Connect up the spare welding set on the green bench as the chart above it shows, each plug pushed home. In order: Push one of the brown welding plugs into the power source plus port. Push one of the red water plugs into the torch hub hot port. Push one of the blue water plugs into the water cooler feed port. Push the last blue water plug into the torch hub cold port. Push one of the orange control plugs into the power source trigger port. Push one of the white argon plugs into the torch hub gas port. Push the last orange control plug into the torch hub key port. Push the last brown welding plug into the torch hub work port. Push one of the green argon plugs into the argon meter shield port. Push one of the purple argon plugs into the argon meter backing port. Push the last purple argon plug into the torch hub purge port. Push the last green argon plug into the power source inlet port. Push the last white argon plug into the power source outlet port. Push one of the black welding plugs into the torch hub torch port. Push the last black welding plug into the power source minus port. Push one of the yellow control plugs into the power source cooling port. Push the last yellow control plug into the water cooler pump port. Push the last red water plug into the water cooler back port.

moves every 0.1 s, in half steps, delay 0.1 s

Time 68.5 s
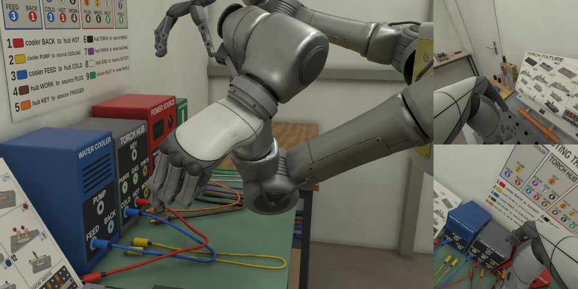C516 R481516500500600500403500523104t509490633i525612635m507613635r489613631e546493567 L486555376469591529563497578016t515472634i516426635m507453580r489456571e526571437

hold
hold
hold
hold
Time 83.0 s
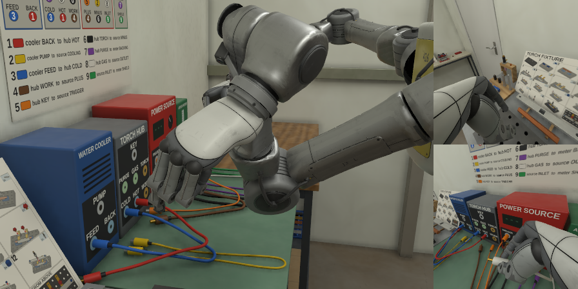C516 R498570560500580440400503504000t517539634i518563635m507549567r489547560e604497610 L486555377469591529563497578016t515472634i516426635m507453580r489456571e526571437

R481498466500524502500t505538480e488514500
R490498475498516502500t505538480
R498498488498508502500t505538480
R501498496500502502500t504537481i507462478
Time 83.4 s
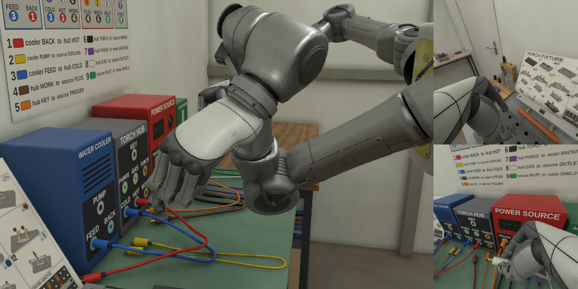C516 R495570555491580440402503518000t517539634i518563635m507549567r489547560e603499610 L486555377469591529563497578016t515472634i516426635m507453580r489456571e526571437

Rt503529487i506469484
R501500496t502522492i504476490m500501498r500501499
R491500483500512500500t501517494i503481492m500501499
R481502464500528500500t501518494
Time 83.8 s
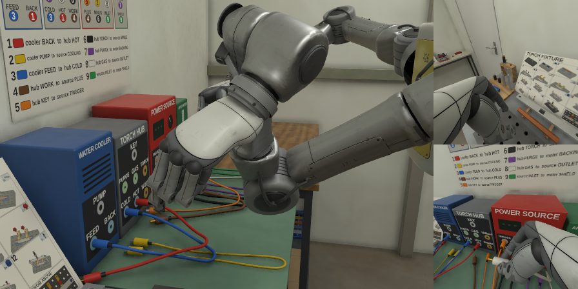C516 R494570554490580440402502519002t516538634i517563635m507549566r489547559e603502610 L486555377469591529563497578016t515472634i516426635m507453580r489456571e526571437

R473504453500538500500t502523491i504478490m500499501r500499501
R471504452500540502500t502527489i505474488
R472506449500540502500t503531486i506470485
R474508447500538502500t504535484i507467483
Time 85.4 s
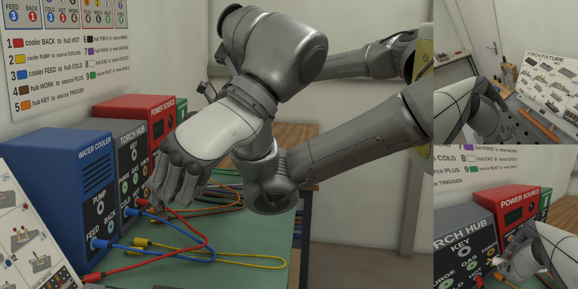C516 R471581517442579481473504596001t517539634i518562635m507548567r489546560e550540574 L486555377469591529563497578016t515472634i516426635m507453580r489456571e526571437

R481528466501540496500t505539480
R481530468501538496500t505539480
R480532471502538498500t505539480e469542410
R478532475502538498500t504537481i507463479e478554406
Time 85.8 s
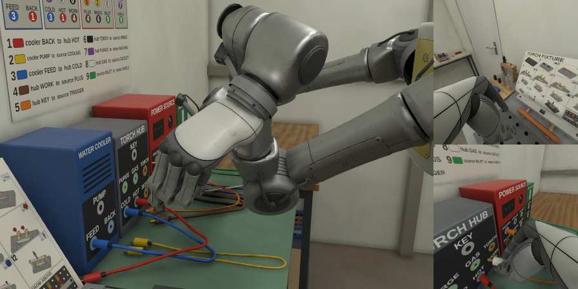C516 R466587511441581498501504600001t517539634i518562635m507548567r489546560e542548556 L486555377469591529563497578016t515472634i516426635m507453580r489456571e526571437

R471534482500532498500t503530487i506470485e485550411
R464534489500524498500t503534484i506467482e487532423
R471522498502514500500t504537481i507464479
Rt505539480i508462478
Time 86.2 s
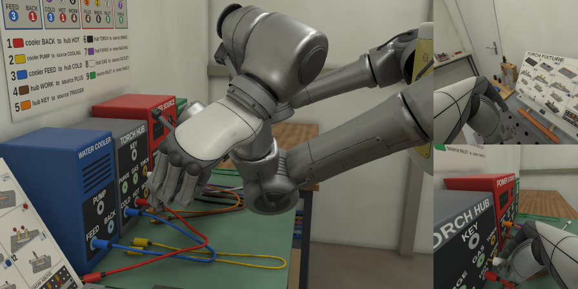C516 R459595508444582511523503597001t517538634i518562635m507548567r489546560e540555541 L486555377469591529563497578016t515472634i516426635m507453580r489456571e526571437

R500498502t504538481i507463479
Rt503530487i505470485m500501500r500501499
Rt502522491i504477490m500501499
Rt501518494i503482493
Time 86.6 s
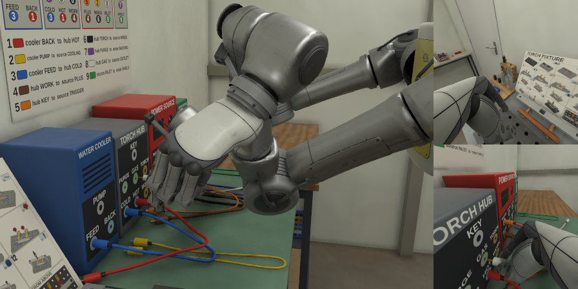C516 R459595508443582511523503597001t517538634i518562635m507549567r489547560e540555541 L486555377469591529563497578016t515472634i516426635m507453580r489456571e526571437

Rt501518494
Rt501519494m500500501
R500500502t502519493r500499501
R497502505t502519493
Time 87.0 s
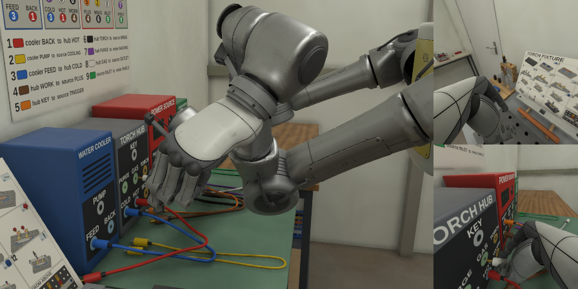C516 R459595508443582511523503597002t516538634i520563635m507549567r489547559e540555541 L486555377469591529563497578016t515472634i516426635m507453580r489456571e526571437

R495504507t502519493
R493502505t502519493m500499500
R492498503t502519493
R492496503t502519493i501481492
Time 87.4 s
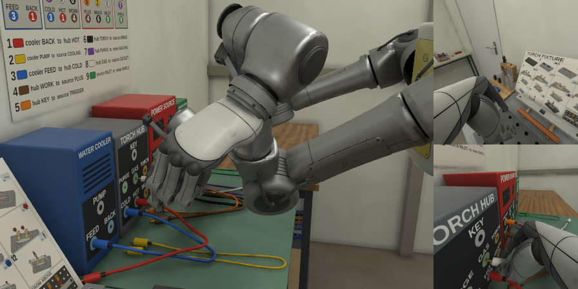C516 R457596509443582511523502597002t516538634i520563636m507549567r489546560e540555540 L486555377469591529563497578016t515472634i516426635m507453580r489456571e526571437

R494496503t502521492i501479491
Rt503525490i502475489
Rt504529488i505472487
Rt504533485i506468484
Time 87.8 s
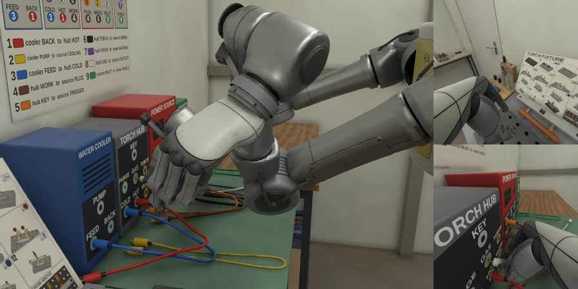C516 R456595509443582511523502597001t517538634i519563635m507548567r489546560e539554540 L486555377469591529563497578016t515472634i516426635m507453580r489456571e526571437

Rt505535483i505464480
Rt506538480i507462478
Rt506539480
Rt506539480
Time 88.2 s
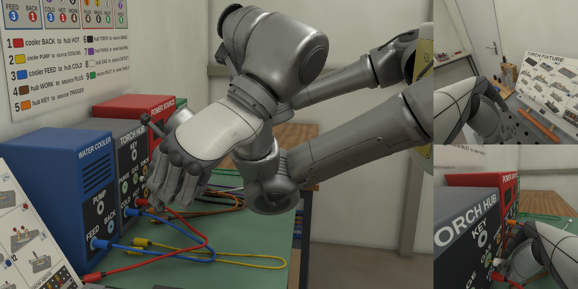C516 R456595509443582511523502597000t517539634i517562635m507548567r489546560e539554540 L486555377469591529563497578016t515472634i516426635m507453580r489456571e526571437

Rt505538480
Rt505538480e509534480
Rt505538480e523566464
Rt505538480e528576454
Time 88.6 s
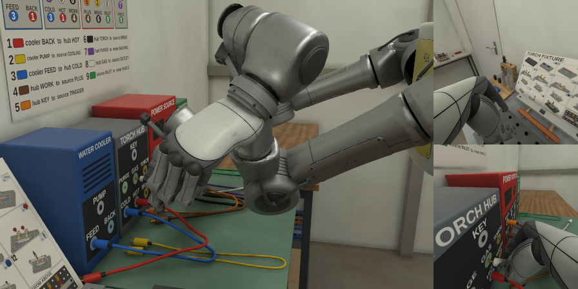C516 R456595509444582511522503597000t517539634i517562635m507548567r489546560e542561537 L486555377469591529563497578016t515472634i516426635m507453580r489456571e526571437

R498500502t505538480e529568447
R498502502500502502500t505538480e528562441
Rt505538480e527554435
Rt505538480i508462477e527546433
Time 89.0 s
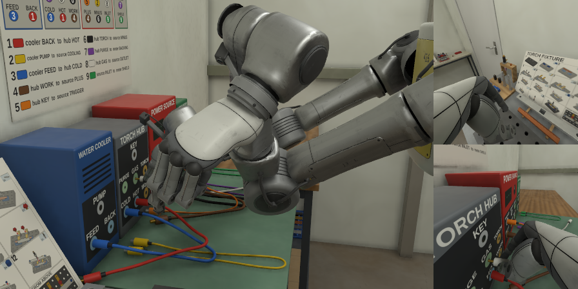C516 R456595509444582510523503597000t517539634i517563635m507548567r489546560e548574526 L486555377469591529563497578016t515472634i516426635m507453580r489456571e526571437

R506500501503512504500t505538480e517526439
R514500496503522506500t505538480
R516500496503520504500t505538480
R510498497t505536482i507463479
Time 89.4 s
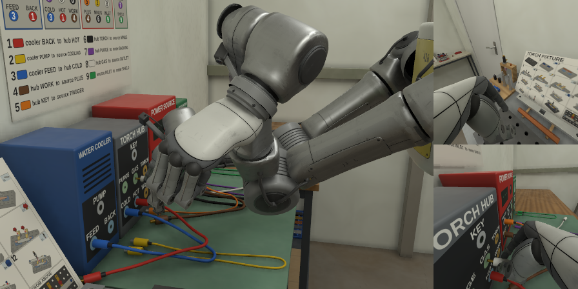C516 R457596508444581516531503595000t517539634i518562635m507548567r489546560e550578517 L486555377469591529563497578016t515472634i516426635m507453580r489456571e526571437

Rt504529487i506470485m500501500r500501499
Rt503521492i504477490m500501499
Rt502517494i503481492
Rt502518494
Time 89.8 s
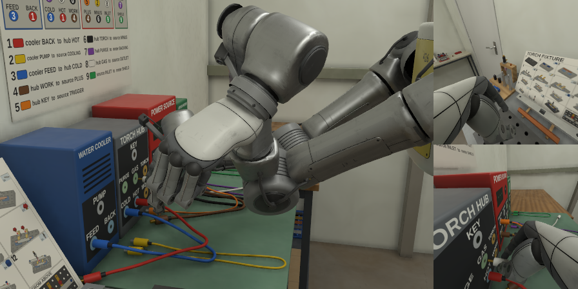C516 R458596508444581517533503594002t517538634i517562635m507549567r489547559e550578516 L486555377469591529563497578016t515472634i516426635m507453580r489456571e526571437

R502498502t502518494m500500501
R503498506t502519494i503482493r500499501
Rt502519493
Rt502519493
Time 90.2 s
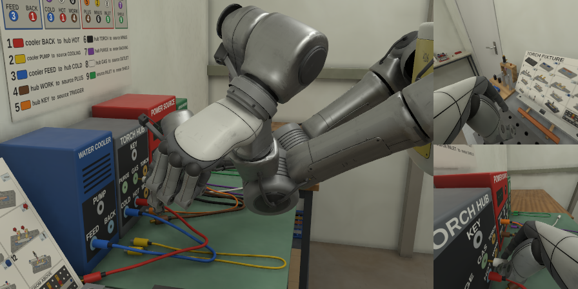C516 R458596509444581517533503594002t516538634i517562635m507549567r489547560e550578517 L486555377469591529563497578016t515472634i516426635m507453580r489456571e526571437

Rt502519493
Rt502519493
R502496500t502519493
R500496498t502519493
R497496496t502519493
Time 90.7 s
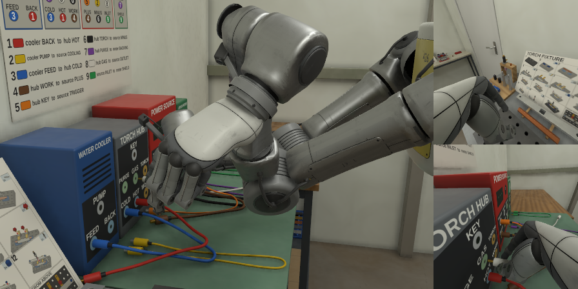C516 R458596509444581517533503594002t516538634i517563635m507549567r489546560e550577516 L486555377469591529563497578016t515472634i516426635m507453580r489456571e526571437

R494496499t502519493
R492496503t502519493
R493498505t502519493e489486506
R494498503t502519493e489486508
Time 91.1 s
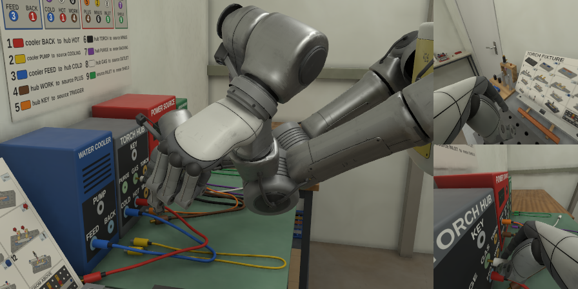C516 R456595508444581517533503594002t516538634i517563635m507549567r489546560e549576516 L486555377469591529563497578016t515472634i516426635m507453580r489456571e526571437

Rt502520493i503480492e493490505
Rt503524490i505476489
Rt504529488i506472487
Rt504532485i507468483
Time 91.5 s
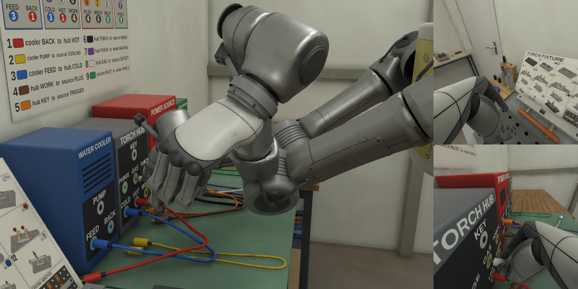C516 R455595508444581517533503594002t517538634i517562635m507549567r489546560e548575517 L486555377469591529563497578016t515472634i516426635m507453580r489456571e526571437

R501498504t505537481i508463479
R497498505t505539480i508462478
R493498505t504533484i507467482
R493498505t501514495i502485494
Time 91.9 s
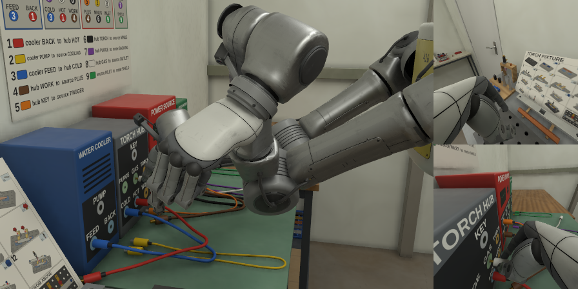C516 R455595508444581517533503594001t517539634i517562635m507549567r489546560e548574517 L486555377469591529563497578016t515472634i516426635m507453580r489456571e526571437

Rt500499500i499500500
Ri500501500
R501498504t500499500
Ri500500499
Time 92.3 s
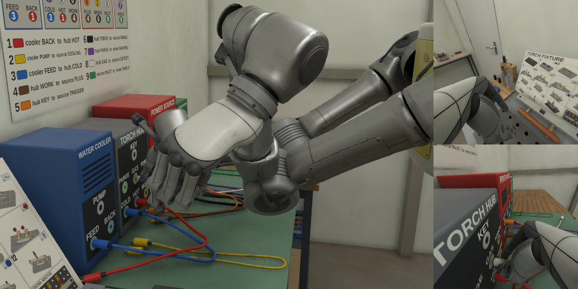C516 R454595509444581517533503594004t516537634i517565636m507549567r489546560e547574517 L486555377469591529563497578016t515472634i516426635m507453580r489456571e526571437

Rt500498500i500501500
Rt500497500i500503500
Rt499497500
Rm500499502r500499502
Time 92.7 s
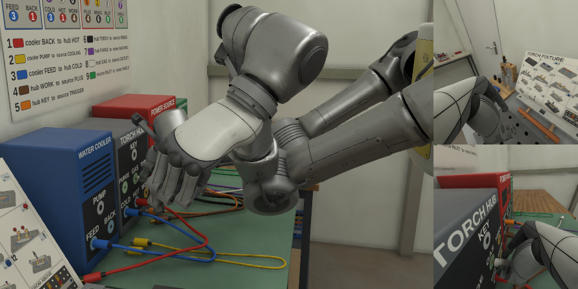C516 R454595509444581517533503594009t516534634i517567635m507549567r489546560e547574517 L486555377469591529563497578016t515472634i516426635m507453580r489456571e526571437

Rm500498507r500499505
R502500502m500499505r500497507
R502504502t500501500i499499500m500499510r500498509
R504504501t501504500i500496500
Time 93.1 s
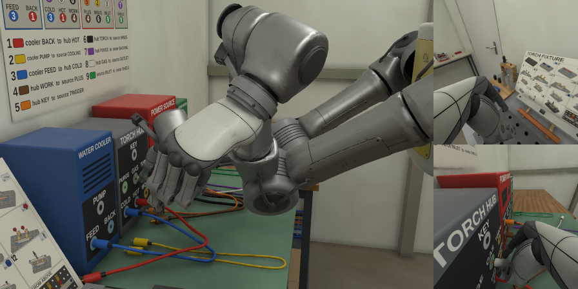C516 R454596509444581517533503594008t516533634i517568635m507547574r489543568e547574517 L486555377469591529563497578016t515472634i516426635m507453580r489456571e526571437

Ri500495500
Rt501504500i501495500
Rt500504499i501495499
Rt502520493i504480492m500500498r500500498
Rt504534484i506467482m500500496r500500497
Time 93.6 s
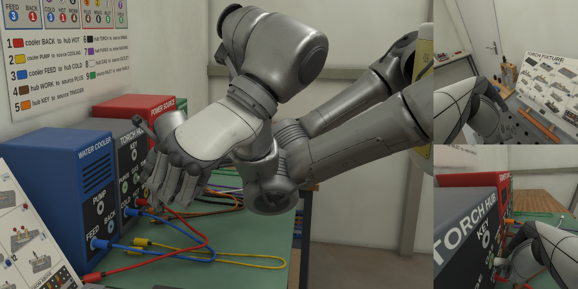C516 R454596509444581517533503594002t516537634i518563635m507547579r489544570e548574517 L486555377469591529563497578016t515472634i516426635m507453580r489456571e526571437

Rt505539480i507462478r500500497
Rt505539480m500500497r500500497
R498498502t505539480m500500497r500500497
R492498503t505538480m500500497r500500497
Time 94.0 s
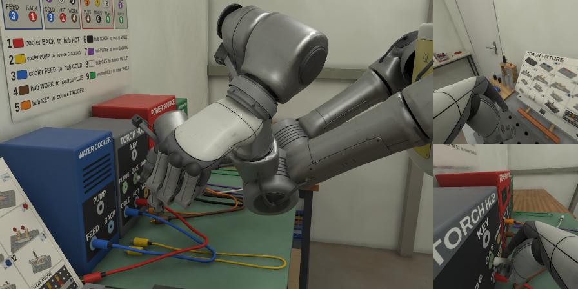C516 R454596509444581517533503594000t517538634i518563635m507547574r489544566e548574517 L486555377469591529563497578016t515472634i516426635m507453580r489456571e526571437

R487498506t505538480m500500497r500501497
R481500507t505538480m500500497r500501497
R483500507t505538480m500500497r500501497
Rt505538480m500500497r500501497
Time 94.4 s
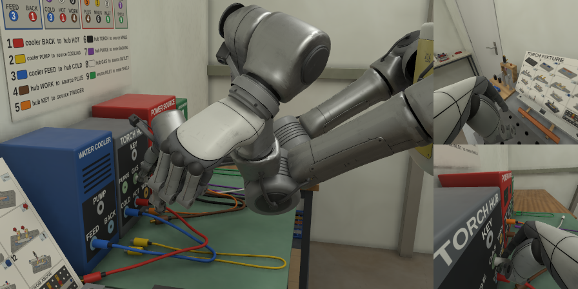C516 R452596509444581518533503594000t517539634i517563635m507547571r489545563e546572516 L486555377469591529563497578016t515472634i516426635m507453580r489456571e526571437

R497500505t505538480i508462478m500501497
R503500504t505538480r500501499
R505500503t505538480r500501499
Rt505538480
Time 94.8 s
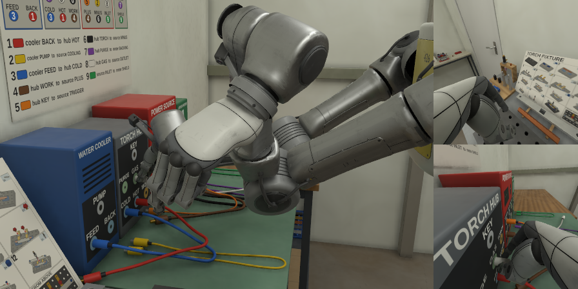C516 R452596509444581517533503594001t517538634i517563635m507548568r489546561e547573516 L486555377469591529563497578016t515472634i516426635m507453580r489456571e526571437

Rt505538480
Rt505538480
Rt504533484i507467483
Rt501515495i502485495
Rt500500499i500501500
Rt500499500
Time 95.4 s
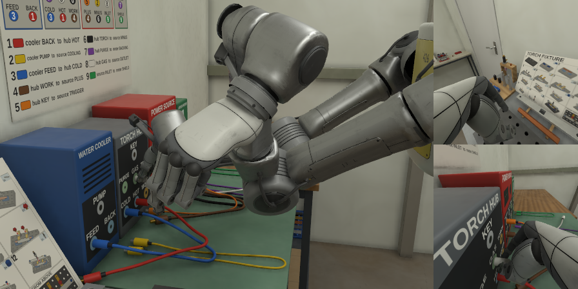C516 R452596509444581517533503594002t516537634i517563635m507548568r489546560e547573516 L486555377469591529563497578016t515472634i516426635m507453580r489456571e526571437

Ri500501500
Rt500501500
Rt500500499i500502500
Rt499495500i499506500m500500502r500499502
Rt499493500i499508500r500499506
